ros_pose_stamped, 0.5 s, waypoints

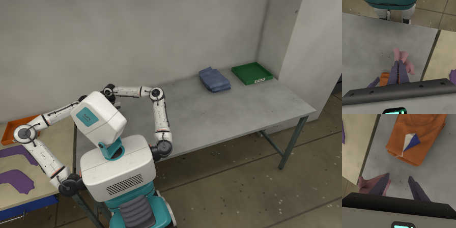R 491 -13 951, 0 27 -96, 20 -94 -26, 69. L 361 58 1010, 10 1 -99, -19 98 -1, 4. Base. Camera -654 -53 1936, 70 -25 -67, -40 -91 -8
right_pose: {position: {x: 0.4906, y: -0.0134, z: 0.9508}, orientation: {x: -0.985, y: -0.102, z: -0.015, w: 0.136}}
right_gripper: {position: 0.0690}
left_pose: {position: {x: 0.3607, y: 0.0579, z: 1.0099}, orientation: {x: -0.097, y: 0.994, z: -0.002, w: 0.051}}
left_gripper: {position: 0.0038}
base: {forward: 0.0000, left: 0.0000, turn_left: 0.000}

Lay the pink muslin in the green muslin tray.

right_pose: {position: {x: 0.4700, y: -0.0331, z: 0.9624}, orientation: {x: -0.942, y: -0.229, z: -0.093, w: 0.228}}
right_gripper: {position: 0.0758}
left_pose: {position: {x: 0.3669, y: 0.0669, z: 1.0231}, orientation: {x: -0.218, y: 0.975, z: -0.011, w: 0.045}}
left_gripper: {position: 0.0057}
